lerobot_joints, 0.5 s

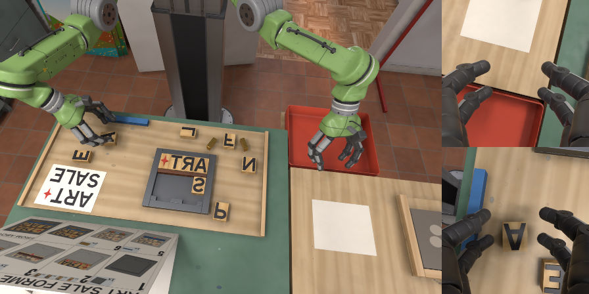R joints 14 -25 71 54 87 -144 42, 432 -164 78, -8 50 -86, 99 16 0, 56, tips 18 -36 146, 18 36 146, -18 36 147, -18 -36 146. L joints 45 -32 90 44 43 -90 84, 470 496 120, 49 11 -87, 23 -97 0, 60, tips 18 38 147, 18 -38 146, -18 -38 147, -18 38 147. Torso joints 790. Base. Camera 802 214 751, -47 -3 -88, -12 99 3
{"right_j1.pos": 13.9, "right_j2.pos": -24.8, "right_j3.pos": 71.2, "right_j4.pos": 54.4, "right_j5.pos": 86.7, "right_j6.pos": -144.2, "right_j7.pos": 42.4, "right_grip.pos": 45, "right_thumb_x.pos": 18.4, "right_thumb_y.pos": -36.1, "right_thumb_z.pos": 146.5, "right_index_x.pos": 18.4, "right_index_y.pos": 36.3, "right_index_z.pos": 146.4, "right_middle_x.pos": -18.4, "right_middle_y.pos": 36.5, "right_middle_z.pos": 146.7, "right_ring_x.pos": -18.4, "right_ring_y.pos": -36.3, "right_ring_z.pos": 146.1, "left_j1.pos": 45.4, "left_j2.pos": -32.0, "left_j3.pos": 89.6, "left_j4.pos": 43.8, "left_j5.pos": 42.8, "left_j6.pos": -90.4, "left_j7.pos": 84.4, "left_grip.pos": 48, "left_thumb_x.pos": 18.4, "left_thumb_y.pos": 38.1, "left_thumb_z.pos": 146.7, "left_index_x.pos": 18.4, "left_index_y.pos": -37.9, "left_index_z.pos": 146.4, "left_middle_x.pos": -18.4, "left_middle_y.pos": -37.9, "left_middle_z.pos": 146.5, "left_ring_x.pos": -18.4, "left_ring_y.pos": 37.9, "left_ring_z.pos": 146.6, "t1.pos": 790.5, "forward.pos": 0.0, "left.pos": 0.0, "turn_left.pos": 0.0}

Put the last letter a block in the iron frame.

{"right_j1.pos": 13.7, "right_j2.pos": -22.7, "right_j3.pos": 63.4, "right_j4.pos": 56.7, "right_j5.pos": 80.9, "right_j6.pos": -137.3, "right_j7.pos": 35.4, "right_grip.pos": 40, "right_thumb_x.pos": 18.4, "right_thumb_y.pos": -34.9, "right_thumb_z.pos": 146.5, "right_index_x.pos": 18.4, "right_index_y.pos": 34.3, "right_index_z.pos": 146.4, "right_middle_x.pos": -18.4, "right_middle_y.pos": 34.5, "right_middle_z.pos": 146.7, "right_ring_x.pos": -18.4, "right_ring_y.pos": -34.4, "right_ring_z.pos": 146.1, "left_j1.pos": 45.4, "left_j2.pos": -32.0, "left_j3.pos": 89.5, "left_j4.pos": 43.8, "left_j5.pos": 42.8, "left_j6.pos": -90.4, "left_j7.pos": 84.4, "left_grip.pos": 48, "left_thumb_x.pos": 18.4, "left_thumb_y.pos": 37.6, "left_thumb_z.pos": 146.7, "left_index_x.pos": 18.4, "left_index_y.pos": -38.1, "left_index_z.pos": 146.4, "left_middle_x.pos": -18.4, "left_middle_y.pos": -38.4, "left_middle_z.pos": 147.0, "left_ring_x.pos": -18.4, "left_ring_y.pos": 38.2, "left_ring_z.pos": 146.7, "t1.pos": 790.5, "forward.pos": 0.1, "left.pos": -0.1, "turn_left.pos": 0.0}
